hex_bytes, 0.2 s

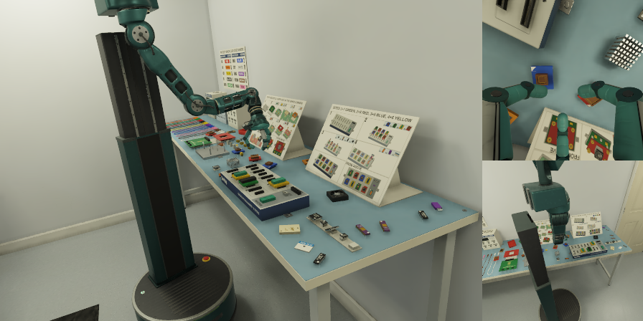R 44 422 1402, 0 100 -1, -30 1 95, 53, tips 0 -35 140, 30 17 140, -31 18 140. Base. Camera 509, -4 32 95, 99 11 0

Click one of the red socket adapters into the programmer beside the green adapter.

7DCA6F8C27FD7F9639A29800800800800800800800800800800800800
